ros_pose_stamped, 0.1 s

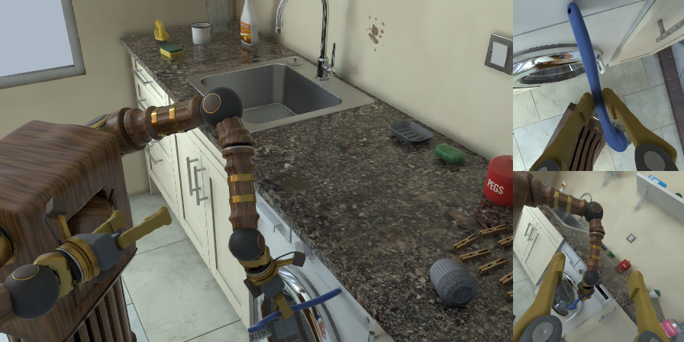R 333 -111 1129, 24 97 -6, 90 -19 39, 100. L 527 96 772, 34 15 -93, 67 -73 13, 14. Camera 733 -696 1640, -27 81 -53, 95 31 -1
right_pose: {position: {x: 0.3326, y: -0.1109, z: 1.1292}, orientation: {x: -0.471, y: -0.556, z: -0.613, w: 0.307}}
right_gripper: {position: 0.1000}
left_pose: {position: {x: 0.5273, y: 0.0963, z: 0.7720}, orientation: {x: -0.911, y: -0.366, z: -0.190, w: 0.005}}
left_gripper: {position: 0.0138}

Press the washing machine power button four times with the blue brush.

right_pose: {position: {x: 0.3333, y: -0.1102, z: 1.1291}, orientation: {x: -0.472, y: -0.556, z: -0.612, w: 0.306}}
left_pose: {position: {x: 0.5121, y: 0.0811, z: 0.7721}, orientation: {x: -0.909, y: -0.368, z: -0.195, w: 0.008}}
left_gripper: {position: 0.0001}
